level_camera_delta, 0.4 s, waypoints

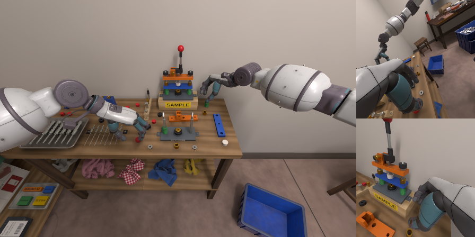R 154 508 667, -42 91 -4, -19 -5 98, 49, tips 21 24 153, 33 92 155, 9 93 155. L -186 482 368, 6 100 1, -98 6 -18, 47, tips 21 -24 153, 34 -92 154, 9 -92 154. Base. Head 0 46. Camera 619, 0 72 69, 100 0 0

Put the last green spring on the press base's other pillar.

R532534532501503500501t500499500i500500500m500500500 L500500499500499500501t500500500 B500500500
